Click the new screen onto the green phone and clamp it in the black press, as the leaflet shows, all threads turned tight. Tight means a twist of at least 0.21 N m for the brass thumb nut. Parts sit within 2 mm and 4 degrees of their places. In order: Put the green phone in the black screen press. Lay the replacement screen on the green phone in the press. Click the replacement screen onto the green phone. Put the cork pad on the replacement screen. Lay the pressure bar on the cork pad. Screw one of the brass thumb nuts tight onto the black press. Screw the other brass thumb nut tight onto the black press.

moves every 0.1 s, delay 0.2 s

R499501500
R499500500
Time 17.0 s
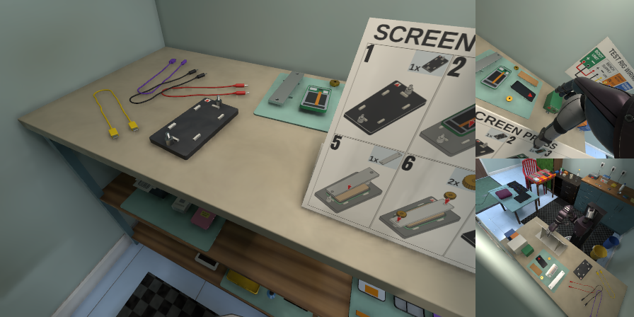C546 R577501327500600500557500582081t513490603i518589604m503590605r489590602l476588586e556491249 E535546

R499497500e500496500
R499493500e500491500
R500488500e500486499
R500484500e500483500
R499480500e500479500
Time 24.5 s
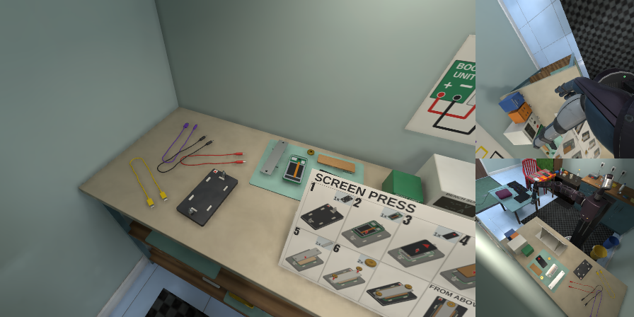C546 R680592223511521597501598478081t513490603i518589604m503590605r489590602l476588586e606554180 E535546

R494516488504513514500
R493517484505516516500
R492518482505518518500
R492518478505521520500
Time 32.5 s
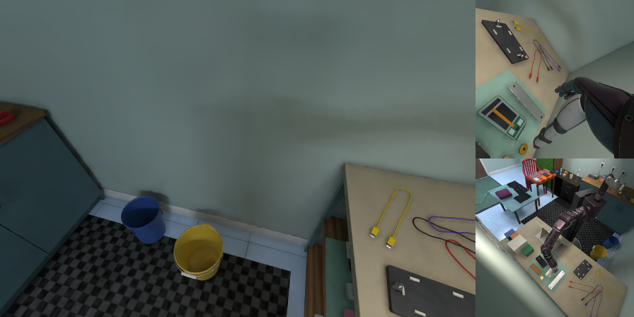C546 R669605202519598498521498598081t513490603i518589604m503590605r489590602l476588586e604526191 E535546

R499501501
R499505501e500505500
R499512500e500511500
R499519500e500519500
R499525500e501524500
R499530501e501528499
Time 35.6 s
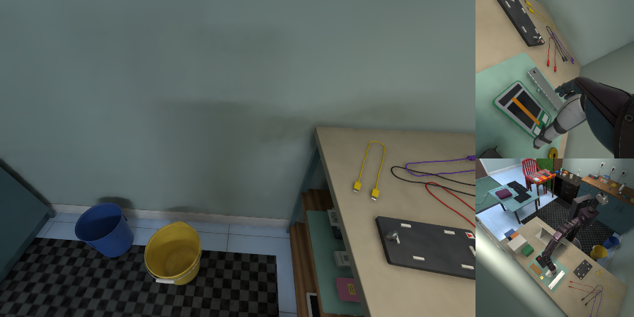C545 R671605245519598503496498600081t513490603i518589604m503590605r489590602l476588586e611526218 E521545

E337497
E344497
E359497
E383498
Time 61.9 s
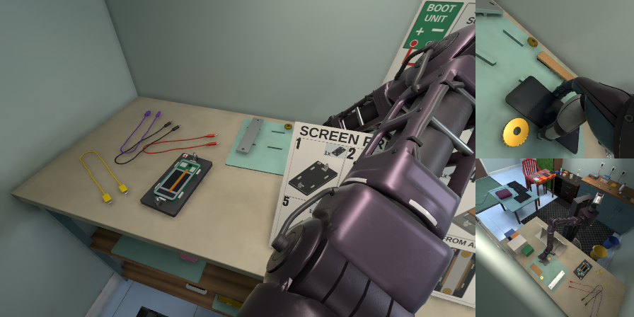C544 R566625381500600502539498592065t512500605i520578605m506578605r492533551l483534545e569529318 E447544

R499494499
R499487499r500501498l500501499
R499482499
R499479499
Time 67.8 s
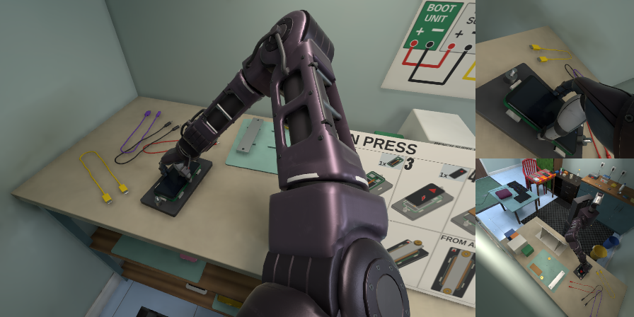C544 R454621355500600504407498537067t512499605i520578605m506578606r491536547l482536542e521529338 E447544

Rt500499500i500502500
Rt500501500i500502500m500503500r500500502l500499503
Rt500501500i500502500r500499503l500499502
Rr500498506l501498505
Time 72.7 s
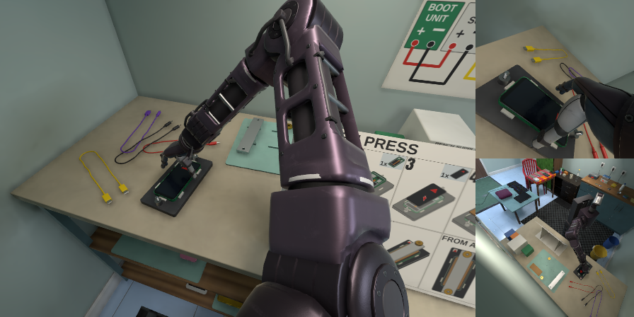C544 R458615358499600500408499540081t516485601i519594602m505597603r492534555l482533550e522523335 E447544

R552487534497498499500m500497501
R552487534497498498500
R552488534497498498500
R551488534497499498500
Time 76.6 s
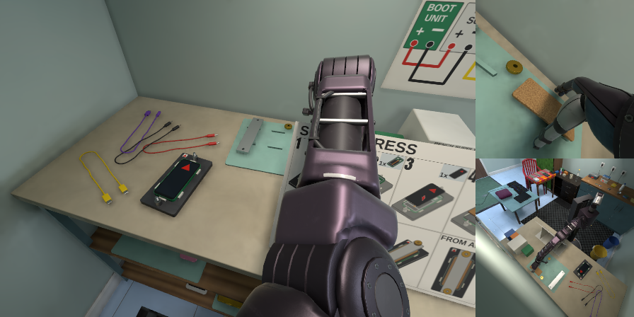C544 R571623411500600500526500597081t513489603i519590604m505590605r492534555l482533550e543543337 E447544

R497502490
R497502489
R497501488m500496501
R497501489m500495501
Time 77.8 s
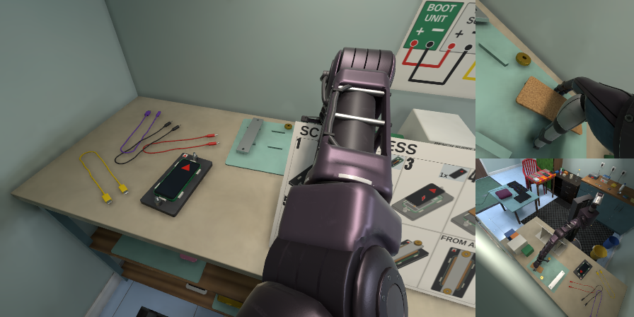C544 R570625406500600500525500597081t513489603i520589604m505589605r492534555l482533550e547539335 E447544

R501500501500495500500t500510501
R503499502500493500500i500494500m500494500
R503499502500493500500t500503500i500498500m500497500
R503499502501492500500t499500500m500496500
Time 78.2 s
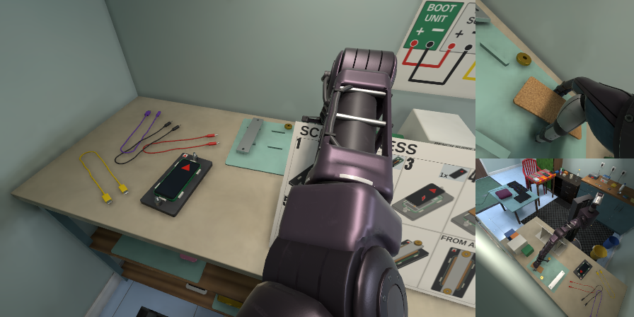C544 R570625406500600500523500597072t513498604i520581605m505584605r492534555l482533550e548539335 E447544

R502499502501492500500
R503499503501492500500t500499500
R503499502500493499500
R502499501500495499500
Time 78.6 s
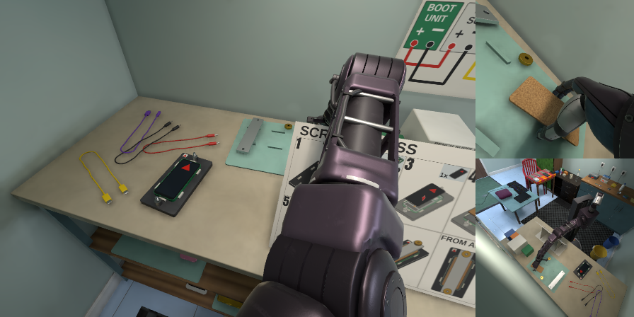C544 R571624407500600501512499599067t512500604i520579605m505580605r492534555l482533550e551541334 E447544

R500499500
hold
hold
hold
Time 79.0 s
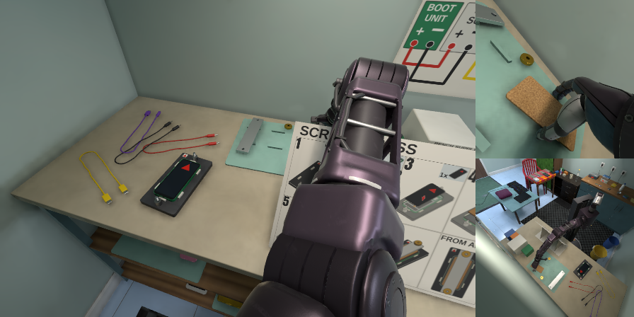C544 R572624408501600501505499600068t513499604i520579605m505579605r492534555l482533550e553542334 E447544

Rt500504500i500495500m500496500
Rt500511500i500494500m500489500
Rt500511500i500494500
Rt500505500i500494500m500495500
Rt500503500i500497500m500499500
Rt500508500i499496500m500497499r500500498l500500498
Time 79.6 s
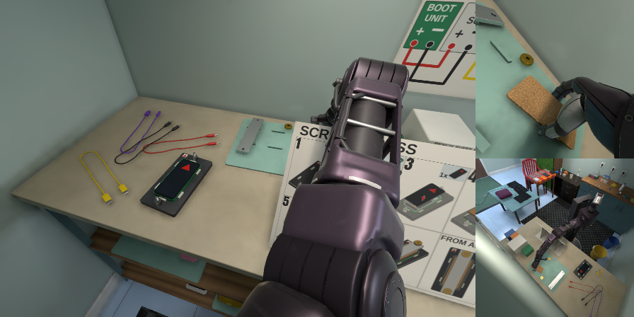C544 R572624408501600501506499600057t513504604i520575605m505573605r492534555l482533550e552542334 E447544

Rt500510500
Ri499496500m500496499r500500497l501500498
Rl501501498
Rt501509500r500500498
hold
Rr500500498l500500498
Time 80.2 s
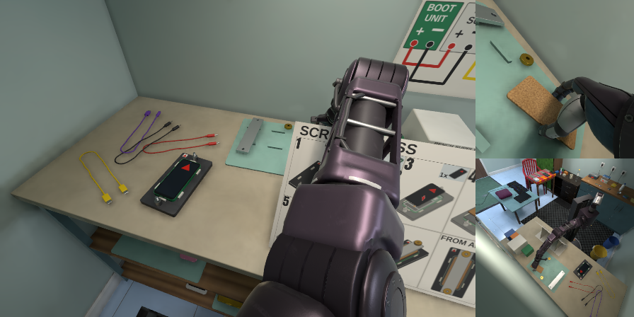C544 R572624408501600501506499600056t512504604i520574605m505573605r492534552l483533547e552542334 E447544

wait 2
Rr500501498l500501499
R500497499
R500493499
R499486499
R499480499
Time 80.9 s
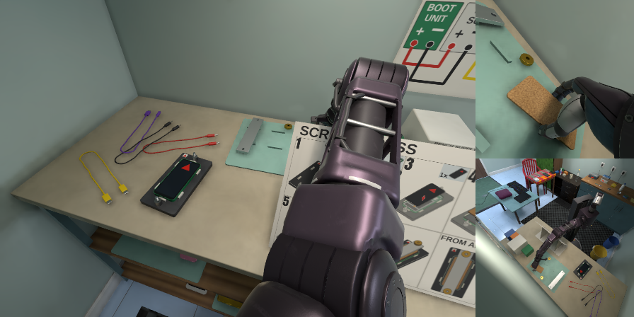C544 R573624408501600501506499600056t513504604i520574605m505573605r492535549l482534545e552542334 E447544

R499478499
R499480499
R499487499
hold
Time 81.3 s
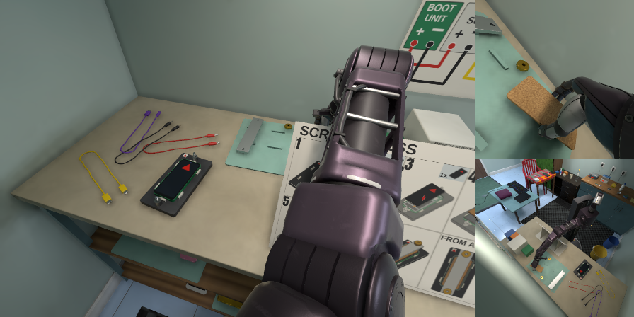C544 R573617408501600501506499600056t513504604i520574605m505573605r492535549l482534545e551537333 E447544

R500499499
hold
hold
R484499495500496500500
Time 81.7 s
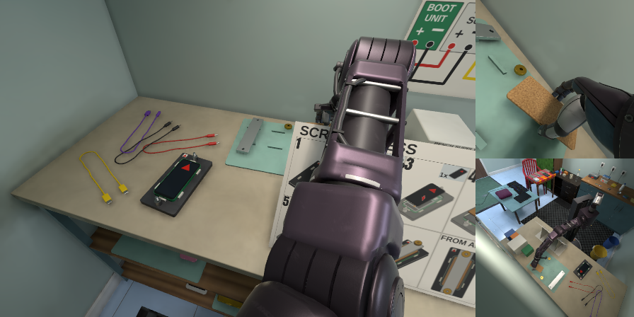C544 R573613408501600501506499600056t513504604i520574605m505573605r492535549l482534545e550534333 E447544

R468497490500492500500
R453495485500488500500
R445495482500485500500
R441495482499484500500
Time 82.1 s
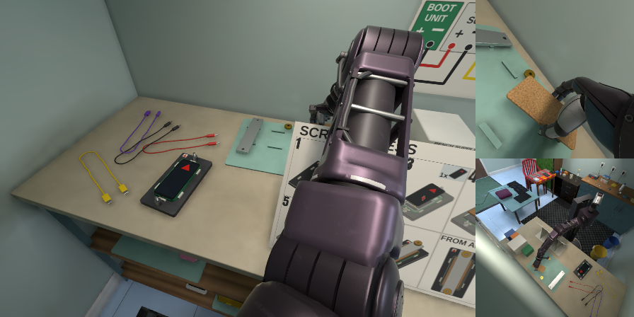C544 R565613405501600501499499600056t513504604i520574605m505573605r492535549l482534545e550531332 E447544

R439495481499484500500
R439495481499484500500
R440495480500483501500
R441496479499483501500t499509500i501496500m500496500r500501499l500500499
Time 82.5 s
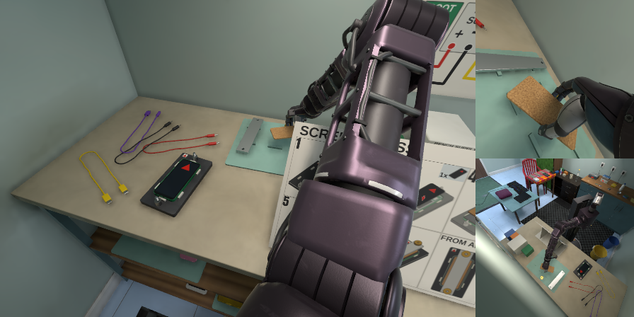C544 R543611398501600501478499598056t513504604i520574605m505573605r492535549l482534545e549522328 E447544

R441496478499483501500
R442497477499483500500
R442498476500482500500
R443499474500482501500
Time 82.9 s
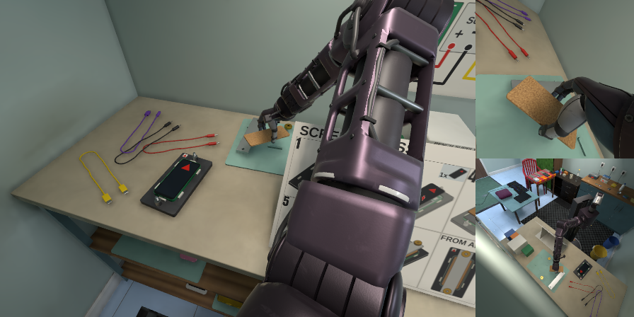C544 R520609390500600500457500590056t512505604i521573605m505573605r492536548l482534544e546517327 E447544

R443499473500482501500
R444500472499482501500t502509500
R443501471499482501500
R444502470499481501500
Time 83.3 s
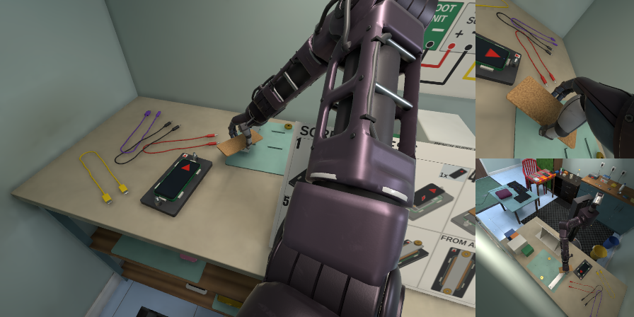C544 R498608381500600501437500577056t511505604i521573605m505573605r492536548l482534544e541515328 E447544

R445502469500481501500
R446502469500481501500
R445502468500481501500
R447502470499481501500
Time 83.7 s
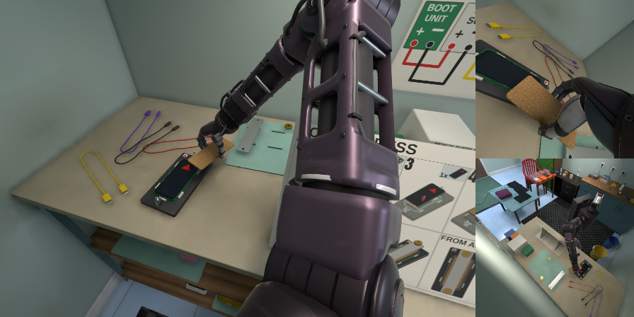C544 R477609369500600500419500559056t513505604i521574605m505573605r492536548l482534544e533515330 E447544

R450504472499483501500
R466511481500488501500
R482518489500494501500
R495515497
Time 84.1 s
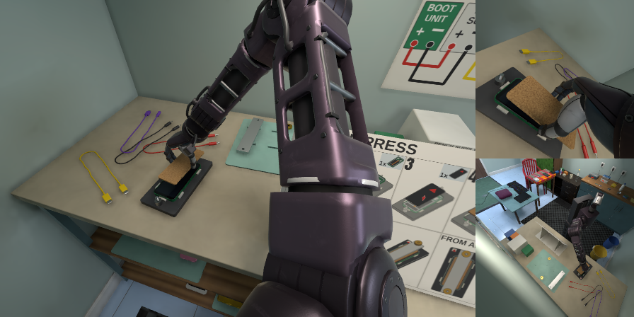C544 R457610358500600499408500538056t513505604i521574605m505573605r492536548l482534544e520516332 E447544

hold
hold
R500500499
hold
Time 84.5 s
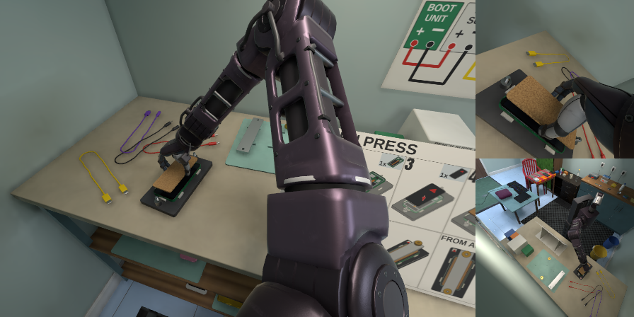C544 R454614356499600499406500535056t513505604i521574605m505573605r492536548l482534544e518521334 E447544

hold
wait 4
R498507499500500498500
R497512499501500497500
R497514500501501497500
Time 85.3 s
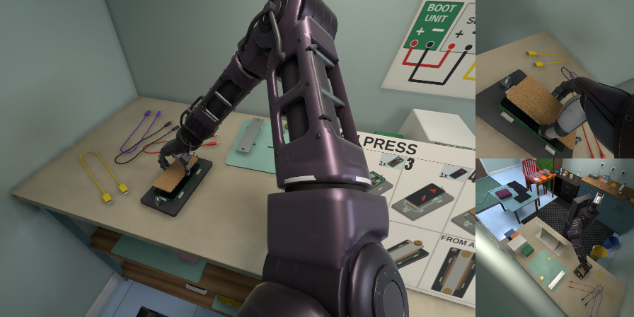C544 R454614356499600499407499536056t513505604i521574605m505573605r492536548l482534544e518521334 E447544

R499511500501501498500t502509500i499495500
R500509499
R500507499
hold
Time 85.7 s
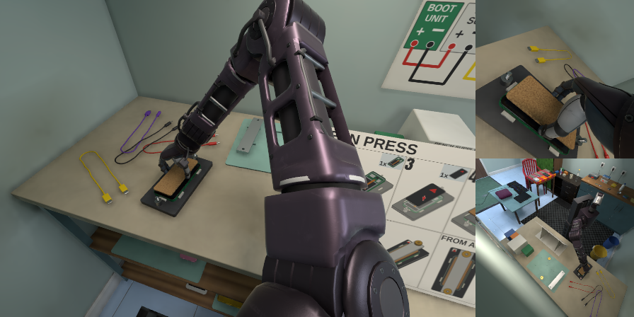C544 R454618356502600500407502536056t513505604i521574605m505573605r492536548l482534544e515523335 E447544

hold
hold
Rt500504500i500498500m500498500
Rt500499500i500499500m500499500
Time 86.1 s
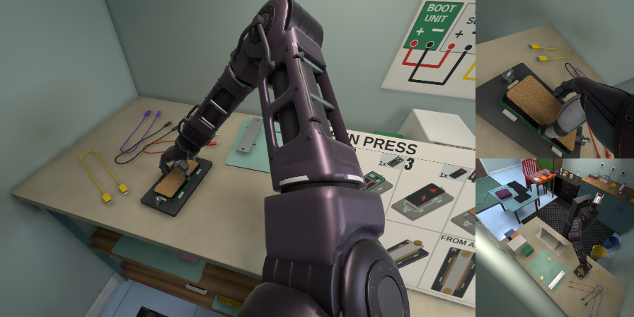C544 R454620356502600500407502536056t514504604i520573605m505573605r492536548l482534544e515525336 E447544

Rt500498500i500502500m500502500
Rt500496500i500505500m500504500
Rt500495500i500507500m500507500r500500501l500500501
Rt499496500i500505500m500508500
Rt499498500m500509500r500498505l500499504
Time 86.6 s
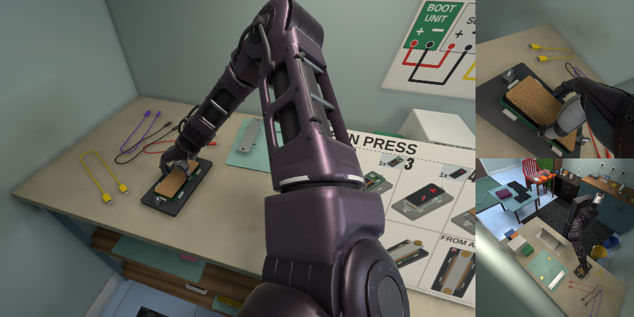C544 R454620356502600500407502536062t514501604i520577605m506574605r492536548l482534544e515525336 E447544

Rt499500500m499509500
Rt499501500m500503500r500500503l500500503
Ri500499500m500499500r500500503l500500502
Rm500497500
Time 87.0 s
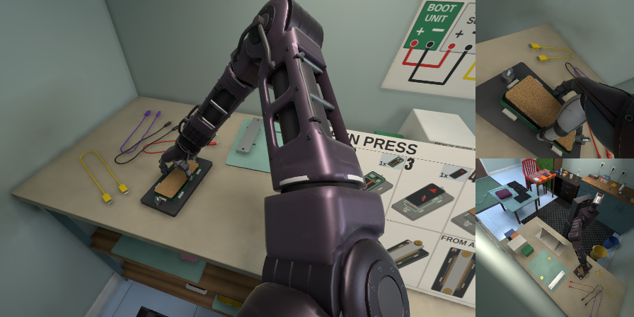C544 R454620356503600500407502536071t513498604i520580605m505582605r492534552l482533547e515525336 E447544

Rl501499502
R499501499
hold
R500500497500503502500r500500501
R501499495501506504500
R501499495501506504500
hold
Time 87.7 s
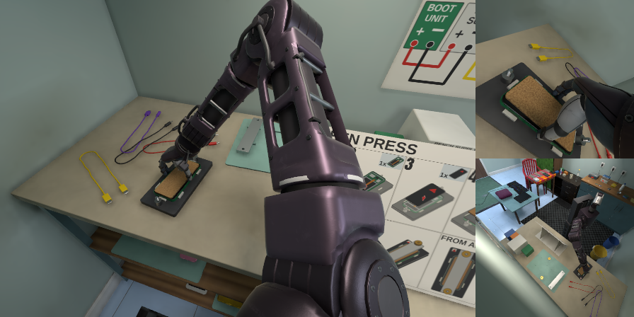C544 R454620356502600500407502537068t513499604i520579605m505580605r492534555l482533550e516525336 E447544

hold
hold
hold
hold
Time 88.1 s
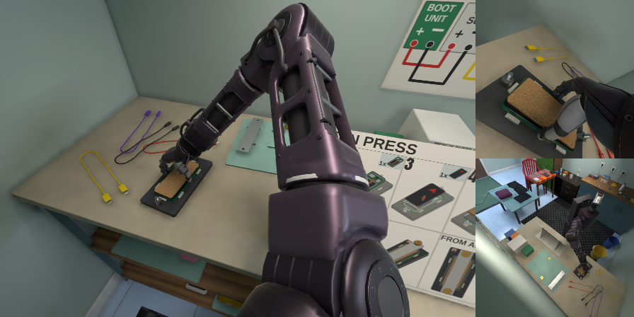C544 R454620355498600501409498542068t513499604i520579605m505580605r492534556l482533550e520527337 E447544

hold
R500502499
hold
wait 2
Rt500506500i500493500m500494500
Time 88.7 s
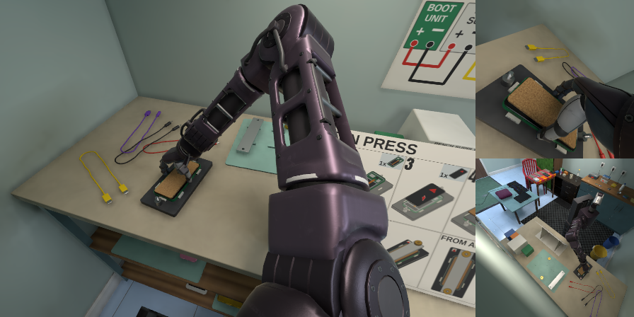C544 R454620355498600501409498542068t513499604i520579605m505580605r492534556l482533550e520528337 E447544

hold
Rt500506500
Rt500506500i500495500m500495500
Rt500503500i499497500m500498500
Rt500507500i499496500m500498500r500500498l500500498
hold
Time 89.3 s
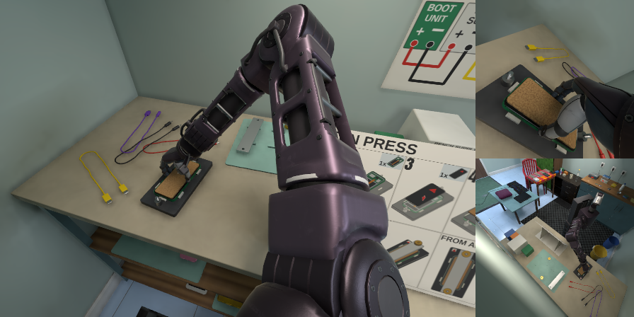C544 R454620355498600501409498542057t512504604i520573605m505574605r492534556l482533550e520528337 E447544

Rt501508500i500495500m500497500r500500497
Rl500500498
Rr500500498
hold
Rr499500498l500501498
hold
R500501500500498500500
R500500501500497500500t500507500r500501499
hold
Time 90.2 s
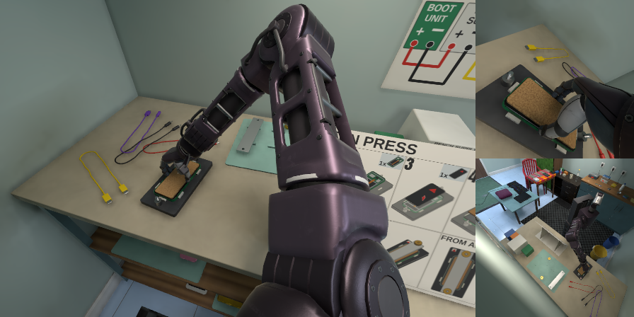C544 R454620355498600501409498542056t513505604i520573605m505573605r492534551l482534546e520528337 E447544

hold
hold
Rt500507500i500496500m500497500
R500503499
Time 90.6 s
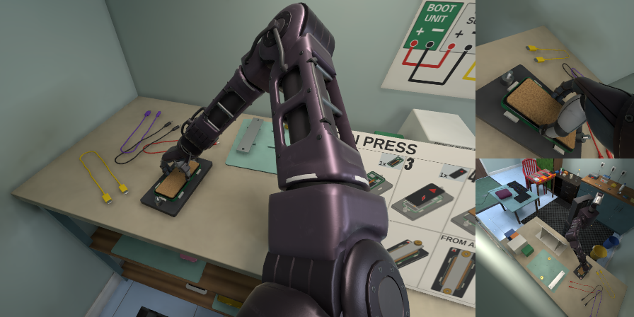C544 R454619356498600501408498540052t512506604i520571605m505572605r492535550l482534545e520527337 E447544

Ri500499500
Rt500498501i500504501m500502501r500500502l500500501
Rt500491501i500509501m500507501r500499504l500499503
Rt500489500i500511500m500509500r500500503
Rt500489499i500509499m500509499r500501503
Rm500504499r500500502l500500501
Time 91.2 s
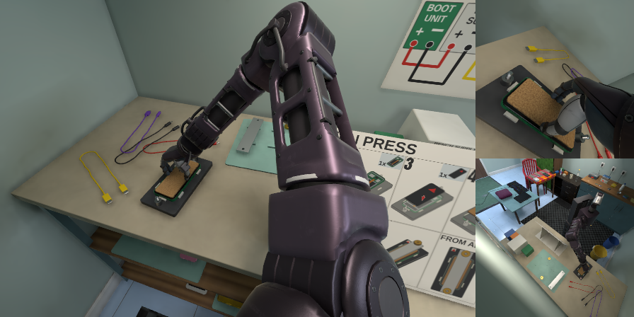C544 R454619356498600501408498540051t512508605i520572606m505573605r492534552l482534546e520527337 E447544

Rt500498500i500501500m500501500l501500501
Rl501500501
Rl500500501
Rl500500501
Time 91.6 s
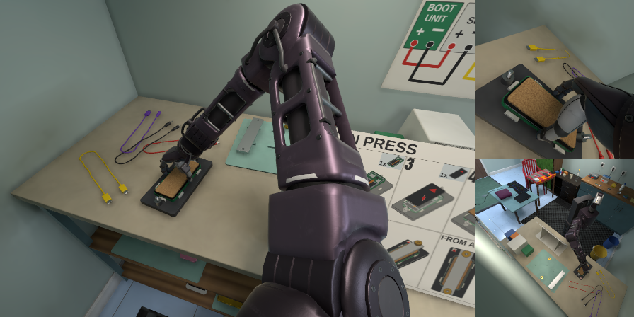C544 R454620356498600501408498540070t512498604i520580605m505580605r492534555l482533549e520527337 E447544

Rl500500501
R499498499
R500487499
R500475499
R500468499
R500469499
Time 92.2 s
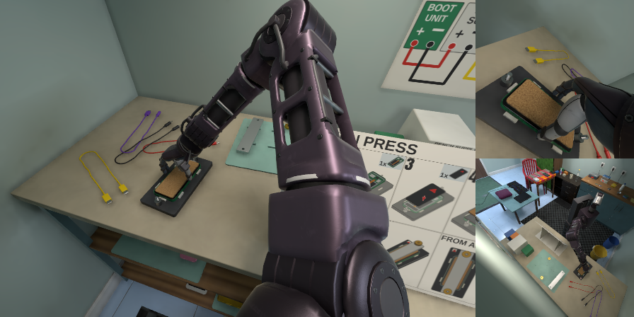C544 R454617355498600501408498540069t512499605i520580605m505580605r492534555l482533550e520526336 E447544

R500480499
hold
hold
hold
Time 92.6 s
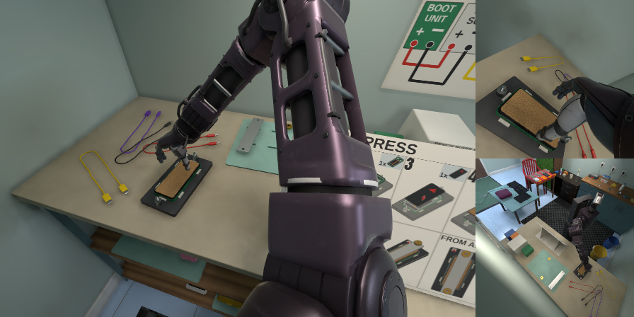C544 R454607356498600501408498540069t512499605i520580605m505580605r492534555l482533550e519515331 E447544

hold
B501500501
B507502510
B519505527
B532509545
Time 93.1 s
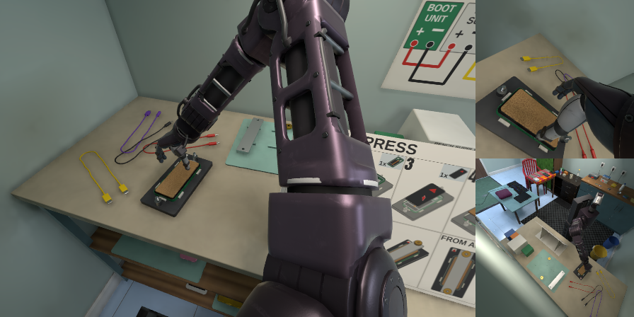C544 R454607356498600501408498540069t512499605i520580605m505580605r492534555l482533550e518515331 E447544

B541512558
B543514562
B541513560
B534511550
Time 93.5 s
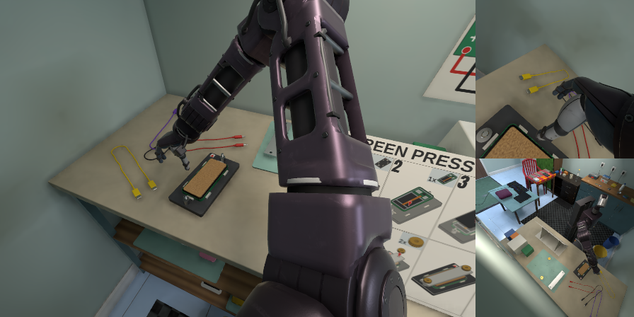C544 R454607355498600501408498540069t512499605i520580605m505580605r492534555l482533550e518515331 E447544

B523507533
B510503514
hold
hold
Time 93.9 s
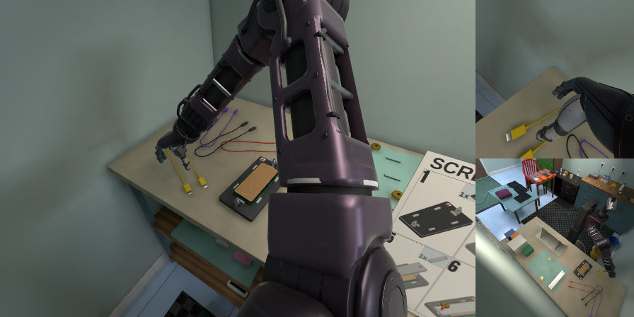C544 R455607355499600500408499540069t512499605i520580605m505580605r492534555l482533550e520514330 E447544

hold
hold
hold
R500500499
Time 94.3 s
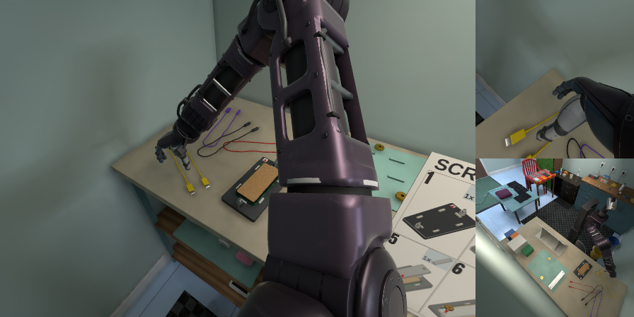C544 R454607356498600501408498540069t512499605i520580605m505580605r492534555l482533550e518515331 E447544

hold
hold
R502501500i500499500m500499500
R513501505t500504500i500495500m500495500
R526502511500501499500
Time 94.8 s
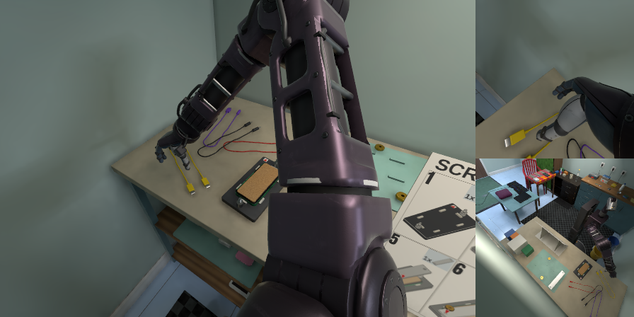C544 R454607356498600501408498540069t512499605i520580605m505580605r492534555l482533550e519514331 E447544

R540502518500502499500t500504500i500496500m500496500
R549502522500502498500i500499500
R553503524500502498500t500506500i500497500m500497500r500500499l500500499
R554503525500502498500t500501500i500499500m500499500r500500501l501500500
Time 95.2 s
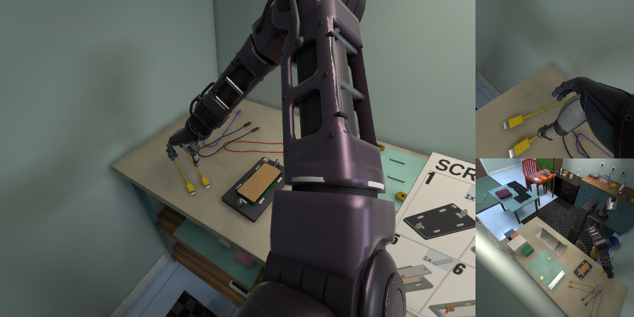C544 R463607360499600501409499541061t512502605i520575605m505576605r492534555l482533550e525514330 E447544

R554503525500502498500t501505500i500496500m500497500r500500499l500500499
R554503525500502498500t500498500i500501500m500501500r500500501l500500501
R554503525500502498500
R554503525500502498500
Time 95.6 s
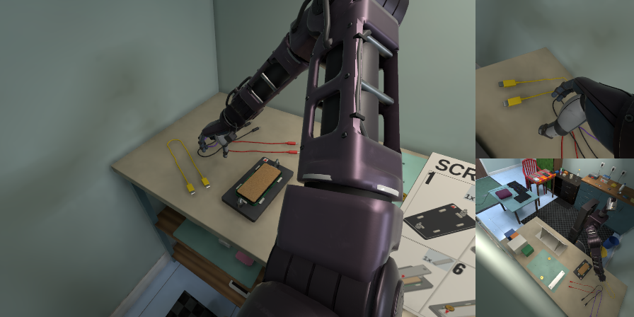C544 R484608370501600500410500543055t512505605i520573605m505574605r492534555l482533550e535515329 E447544

R554502525500502498500
R554502524501502498500
R554503524501503498500
R555504522501503498500
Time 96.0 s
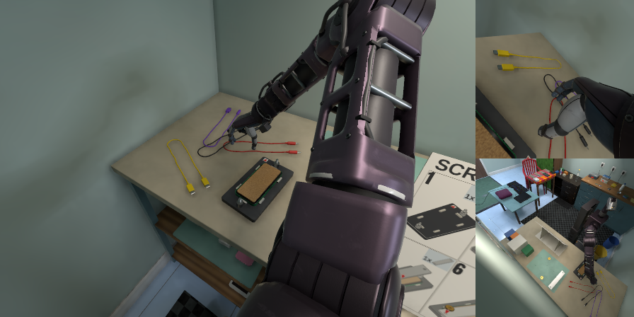C544 R505609380502600500411502545058t512504605i520574605m505574605r492534556l482533550e543517328 E447544

R556504519501503498500
R558503515502502498500
R558503511503503498500
R559504508504503498500
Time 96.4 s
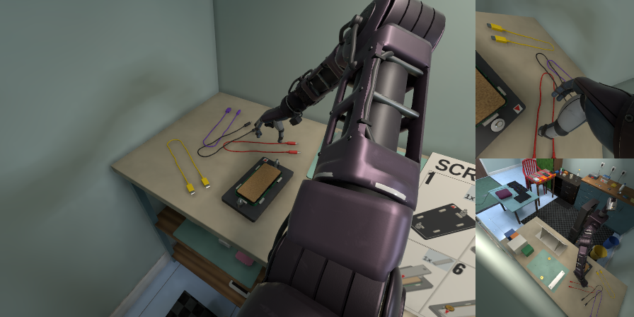C544 R527610389504600501413503549058t512504605i520574605m505575605r492534556l482533550e549523329 E447544

R558505504505503498500
R559505501505503498500
R559505497506504498500
R559504496506504498500
